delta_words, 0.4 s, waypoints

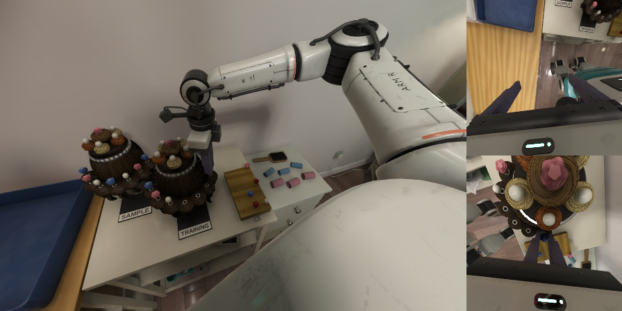R -79 397 344, 0 100 0, 9 0 100, 20. L -333 87 -140, 0 100 0, 83 0 56, 128. Base. Head -34 45. Camera 599, 0 71 71, 100 0 0

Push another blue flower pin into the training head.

R right 1 down 12 near 1 tipaway 0 close 20 L away 1 B500500500
